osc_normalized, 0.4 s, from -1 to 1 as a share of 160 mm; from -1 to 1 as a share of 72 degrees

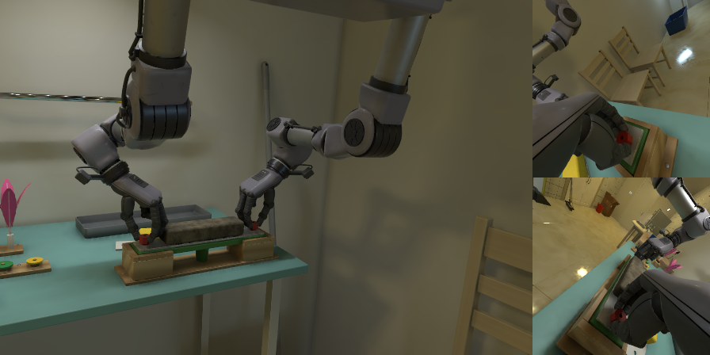R 414 -142 90, 6 6 -100, -4 100 6, 16, tips 14 31 123, 22 62 125, 5 63 125, -11 40 62, -27 38 56. L 415 141 90, 0 -8 -100, 59 81 -6, 16, tips 14 -32 124, 22 -63 125, 5 -62 125, -11 -40 61, -27 -38 56. Base. Camera -504 426 431, 82 -53 -20, -53 -84 7

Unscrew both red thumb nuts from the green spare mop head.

[0.005, -0.004, -0.005, 0.001, 0.001, 0.658, 0.98, -0.012, -0.066, 0.073, 0.000, 0.038, 0.025, 0.000, 0.038, 0.031, -0.001, 0.006, -0.026, 0.000, 0.006, -0.011, -0.004, -0.005, -0.003, 0.000, -0.002, 0.654, 0.98, -0.012, 0.087, 0.075, 0.006, -0.051, 0.032, 0.000, -0.044, 0.034, -0.001, -0.006, -0.026, 0.000, -0.006, -0.017, 0.000, 0.000, 0.000]
